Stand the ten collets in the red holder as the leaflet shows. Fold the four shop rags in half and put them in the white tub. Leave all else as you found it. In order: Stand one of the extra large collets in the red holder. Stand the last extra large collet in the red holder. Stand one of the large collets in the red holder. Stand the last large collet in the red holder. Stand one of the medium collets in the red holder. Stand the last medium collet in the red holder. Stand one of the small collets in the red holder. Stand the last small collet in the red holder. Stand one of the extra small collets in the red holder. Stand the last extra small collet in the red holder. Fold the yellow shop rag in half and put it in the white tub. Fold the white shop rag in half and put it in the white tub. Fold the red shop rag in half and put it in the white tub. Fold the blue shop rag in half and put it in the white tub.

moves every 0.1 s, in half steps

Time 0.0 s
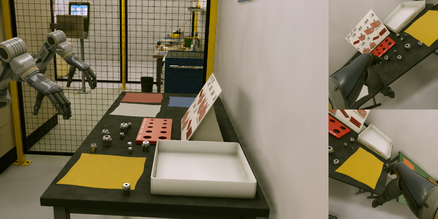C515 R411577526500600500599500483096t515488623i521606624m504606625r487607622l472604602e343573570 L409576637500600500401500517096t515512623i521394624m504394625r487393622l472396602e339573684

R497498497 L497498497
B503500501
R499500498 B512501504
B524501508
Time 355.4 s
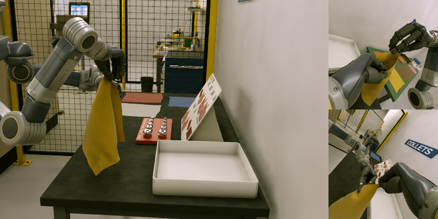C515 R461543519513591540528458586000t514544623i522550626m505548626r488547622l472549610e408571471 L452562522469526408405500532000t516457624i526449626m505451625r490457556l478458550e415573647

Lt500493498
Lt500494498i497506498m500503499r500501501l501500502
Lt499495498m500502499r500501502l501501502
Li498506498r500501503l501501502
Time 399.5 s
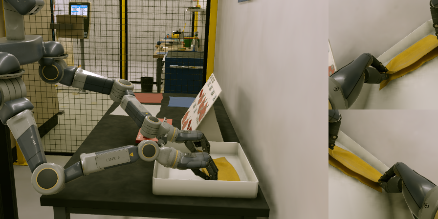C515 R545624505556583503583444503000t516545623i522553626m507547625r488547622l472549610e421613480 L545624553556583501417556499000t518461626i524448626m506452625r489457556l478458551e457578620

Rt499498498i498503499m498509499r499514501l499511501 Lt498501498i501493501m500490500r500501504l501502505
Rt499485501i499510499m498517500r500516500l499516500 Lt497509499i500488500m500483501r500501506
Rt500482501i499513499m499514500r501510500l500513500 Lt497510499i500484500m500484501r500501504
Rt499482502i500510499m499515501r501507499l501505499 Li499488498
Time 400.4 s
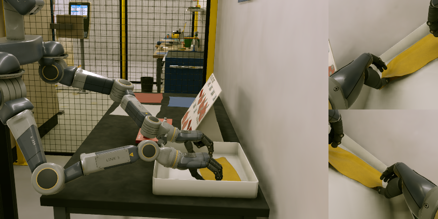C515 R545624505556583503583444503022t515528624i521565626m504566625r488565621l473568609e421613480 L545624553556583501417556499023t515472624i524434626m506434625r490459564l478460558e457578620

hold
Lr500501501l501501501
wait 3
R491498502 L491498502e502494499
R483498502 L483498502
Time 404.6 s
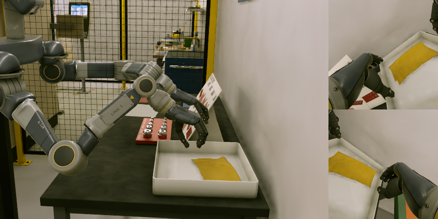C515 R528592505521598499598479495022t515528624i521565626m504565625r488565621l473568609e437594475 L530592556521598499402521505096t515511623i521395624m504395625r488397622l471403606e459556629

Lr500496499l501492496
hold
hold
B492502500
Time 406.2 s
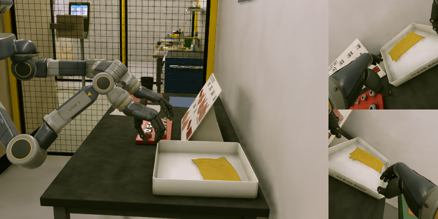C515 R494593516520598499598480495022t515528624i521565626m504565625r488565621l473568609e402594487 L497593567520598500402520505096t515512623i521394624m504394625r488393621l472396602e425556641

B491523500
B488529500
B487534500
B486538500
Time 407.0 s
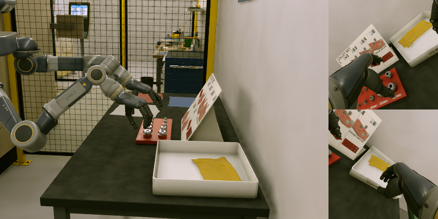C515 R483592550521598499598479495022t515528624i521565626m504565625r488565621l473568609e392594520 L485592601520598500402520505096t515512623i521394624m504394625r488393621l472396602e414556675

B478558500
B478561500
B477563500
B476565499
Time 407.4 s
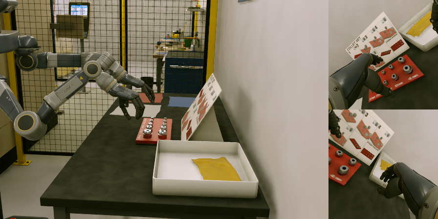C515 R474592577521598499598479495022t515528624i521565626m504565625r488565621l473568609e383594547 L476592628521598499402521505096t515512623i521394624m504394625r488393621l472396602e406556702

B475567500
B475568500
B475568500
B475568500
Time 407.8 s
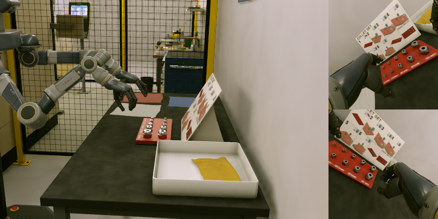C515 R464592608521598499598479495022t515528624i521565626m504565625r488565621l473568609e373594578 L467592659521598499402521505096t515512623i521394624m504394625r488393621l472396602e396556732

B475567500
B476566500
B476565500
B477563500
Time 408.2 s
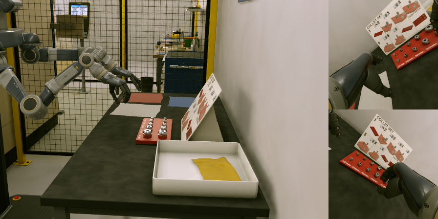C515 R455592638521598499598479495022t515528624i521565626m504565625r488565621l473568609e364594608 L457592689521598499402521505096t515512623i521394624m504394625r488393621l472396602e387556762

B478561500
L498498499 B478558500
B479555500
B481551500
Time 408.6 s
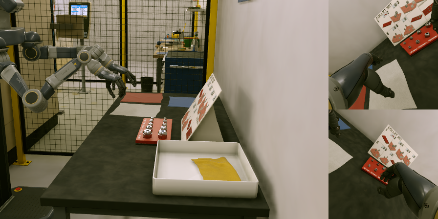C515 R447592664521598499598479495022t515528624i521565626m504565625r488565621l473568609e356594634 L449592715521598499402521505096t515512623i521394624m504394625r488393621l472396602e378556788

B483547500
B484542500
B486538500
B488533500
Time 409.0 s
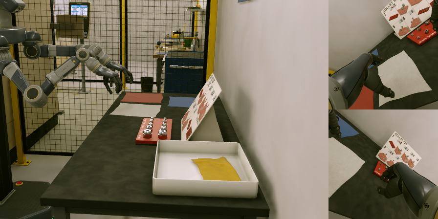C515 R441592684521598499598479495022t515528624i521565626m504565625r488565621l473568609e350594654 L443592735521598499402521505096t515512623i521394624m504394625r488393621l472396602e372556808

B490528500
B492523500
B494517499
B496511499
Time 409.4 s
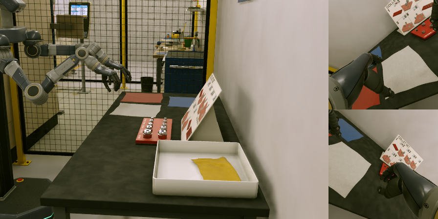C515 R437592694521598499598479495022t515528624i521565626m504565625r488565621l473568609e346594664 L440592745521598499402521505096t515512623i521394624m504394625r488393621l472396602e369556818

B498506500
hold
hold
hold
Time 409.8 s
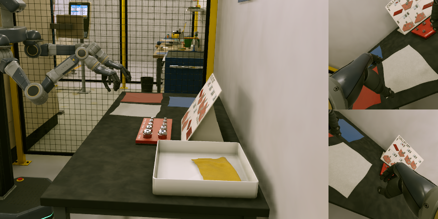C515 R437592695521598499598479495022t515528624i521565626m504565625r488565621l473568609e346594666 L439592746521598499402521505096t515512623i521394624m504394625r488393621l472396602e369556820

hold
hold
hold
hold
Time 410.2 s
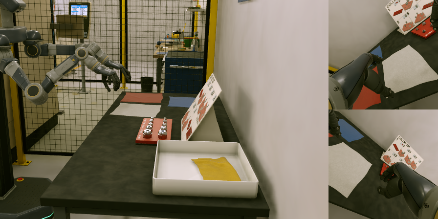C515 R437592695521598499598479495022t515528624i521565626m504565625r488565621l473568609e346594666 L439592746521598499402521505096t515512623i521394624m504394625r488393621l472396602e369556820

hold
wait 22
R500506506499500502500t500504500i500495500m500496500r500497500l500497500 L500506506499500502500t500490502i500507501m500504500r500504500l500503502
R503514513499498504500t500505500m500495500r500496500l500496500 L505516514t500482502i500515501m500512500r500512500l500509505
R504524522501498504500i500494500m500495500r500496500l500496500 L509526521501502504500i500514501m500512500r500512500
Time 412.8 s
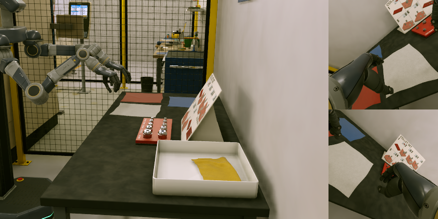C515 R437594697519598499598481496014t515532624i521561626m504562625r488562621l473565609e346594666 L440594748519598499402519505081t516500625i521406626m504401625r488401622l472401605e369557820

R505532526500498506500t500504500i500494500m500495500r500496500l500496500 L511532528500504508500t500488500i500511500m500512500r500512500l500509504
R507534529500498508500t500504500i500496500m500495500r500496500l500496500 L512534530500502508500t499489500i500511500m500512500r500512500l500509503
R507534529500498508500t500501500i500498500m500499500r500496500l500495500 L512532530500502506500t499487500i500511500m500512500r500512500l500509502
R507534527500496506500t500508498i500495498m500498499 L511534528500504506500t500487500i500511500m500512500r500512500l500513501
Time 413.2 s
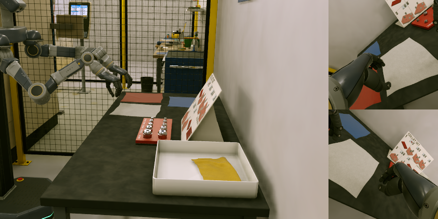C515 R439601703514599499599486497007t515535624i521557626m504557625r488558621l473561609e348595670 L443601754514599499401514507056t515487625i521418626m504415625r488415622l472412609e367561823

R505534526500496506500t500502500i500499500m500499500 L511534528500502508500t500490500i500512500m500512500r500512500l500513500
R505534528500498508500t500506498i500497499m500497499 L511534526500502508500t500491500i500512500m500512500r500512500l500512500
R507534529500498508500t501510496i500495498m500496498 L513532528502502507500t500491500i500513500m500512500r500512500l500512500
R507532527500498506500t500498501i500502500m500501500 L513534528502502507500t500490500i500513500m500512500r500512500l500512500
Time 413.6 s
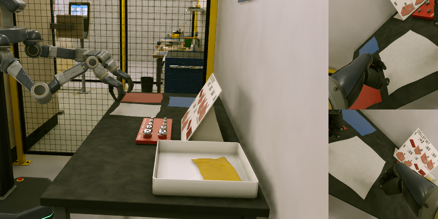C515 R441610709507600499600493499000t515543622i521553624m504554624r488557621l473559609e349595674 L446610760507600500401507509026t515473625i521434626m504431625r488431622l472430609e366565825

R507534527500498506500m500502501 L511534528500502506500t500489500m500512500r500512500l501512500
R505536526500496506500 L511534528500504506500t500495500i500507500m500508500r500507500l501506500
R504536522500496506500e511504513 L510536525500504508500t500495500m500506500r500505500l500506500
R503538518500498506500e509506511 L507540519t500496498i500504499m500501499r500503500l500503500e501514496
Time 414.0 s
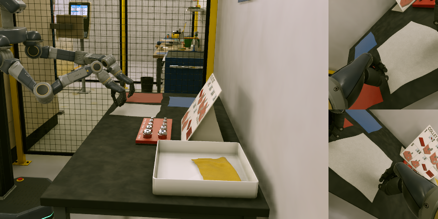C515 R442619715501600500600499502004t515537625i521556625m504556625r488557621l473559609e351596678 L449619766501600500401501512008t515465625i521443626m504442626r488441622l472440609e366569826

R503540513e503506511 L505540512501500502500t501487496i500507498m500503499
R502536509 L502536509t500498500i500500499m500502500
R499536504500500500500 L499536504500500500500t500502501i500498500
R498528501 L498530501
